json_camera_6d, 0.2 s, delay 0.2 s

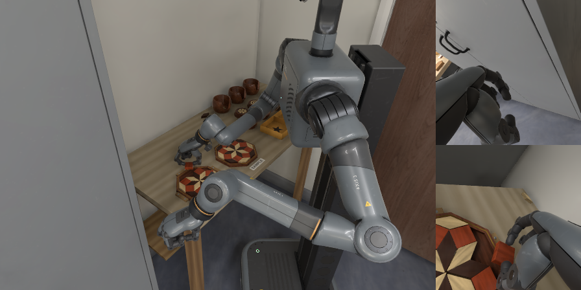R -120 81 1282, 1 80 60, -99 -9 14, 16, tips 17 24 108, 26 67 110, 6 45 63, -13 42 57. L -101 259 825, 1 81 58, 99 -10 13, 13, tips 17 -26 108, 26 -67 109, 6 -44 74, -13 -40 67. Base. Camera 868, -1 -80 -59
{"right": {"position": [-0.120, 0.081, 1.282], "rotation": [-0.163, 0.598, -0.785, -0.986, -0.089, 0.138], "gripper": 0.016, "thumb": [0.017, 0.024, 0.108], "index": [0.026, 0.067, 0.110], "middle": [0.006, 0.045, 0.063], "ring": [-0.013, 0.042, 0.057]}, "left": {"position": [-0.101, 0.259, 0.825], "rotation": [-0.165, -0.576, 0.800, 0.986, -0.101, 0.131], "gripper": 0.013, "thumb": [0.017, -0.026, 0.108], "index": [0.026, -0.067, 0.109], "middle": [0.006, -0.044, 0.074], "ring": [-0.013, -0.040, 0.067]}, "base": [0.000, 0.000, 0.000]}

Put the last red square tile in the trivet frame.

{"right": {"position": [-0.120, 0.103, 1.265], "rotation": [-0.096, 0.601, -0.794, -0.995, -0.044, 0.088], "gripper": 0.000, "thumb": [0.018, 0.030, 0.106], "index": [0.025, 0.058, 0.106], "middle": [0.006, 0.045, 0.063], "ring": [-0.013, 0.041, 0.057]}, "left": {"position": [-0.101, 0.259, 0.825], "rotation": [-0.165, -0.576, 0.800, 0.986, -0.100, 0.131], "gripper": 0.013, "thumb": [0.017, -0.026, 0.108], "index": [0.025, -0.067, 0.109], "middle": [0.006, -0.044, 0.075], "ring": [-0.013, -0.040, 0.067]}, "base": [0.000, 0.000, 0.000]}
